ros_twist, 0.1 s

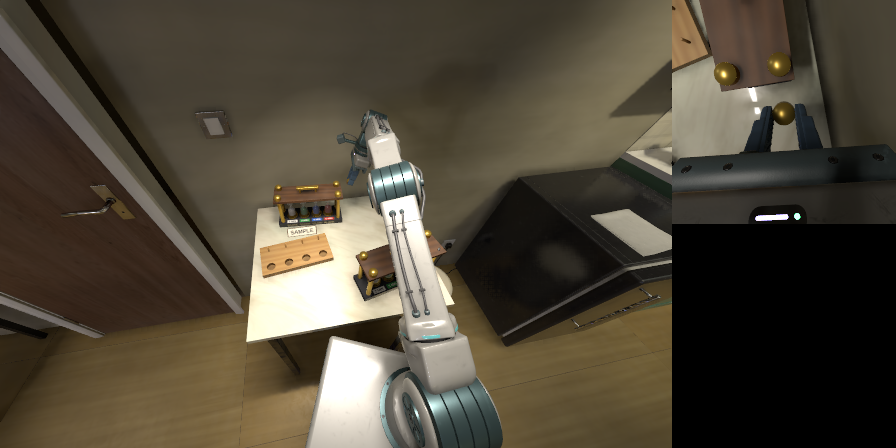R 706 266 166, -7 28 -96, 97 24 0, 24. Base. Head 13 48. Camera 1 168 694, 65 15 -74, 22 -98 0

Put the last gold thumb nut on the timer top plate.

twist: {linear: {x: -0.100, y: -0.130, z: 0.173}, angular: {x: 0.00, y: 0.00, z: 0.18}}
gripper: {position: 0.020}
cmd_vel: {linear: {x: 0.000, y: 0.000}, angular: {z: 0.00}}
head: {pan: 0.00, tilt: 0.00}
